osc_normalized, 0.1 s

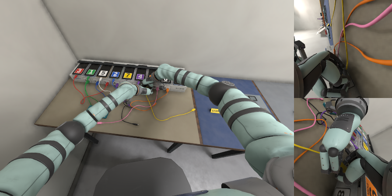R 615 -93 777, 9 -4 -100, 34 94 -1, 3, tips 18 28 90, 15 51 92, 5 38 52. L 594 -90 783, 70 -18 -69, 25 97 0, 3, tips 16 -28 90, 15 -50 92, 5 -37 62. Base. Head -9 46. Camera 152 -12 1331, 57 -10 -82, -15 -99 2

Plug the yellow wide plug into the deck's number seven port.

[0.000, 0.000, 0.000, 0.000, 0.000, 0.000, 1.00, 0.000, 0.000, 0.000, 0.000, 0.000, 0.000, 0.000, 0.000, 0.000, 0.000, 0.000, 0.000, 0.000, 0.000, 0.000, 1.00, 0.005, -0.034, -0.012, 0.008, 0.037, -0.019, 0.000, 0.000, -0.006, 0.000, 0.000, 0.000, 0.000, 0.000]
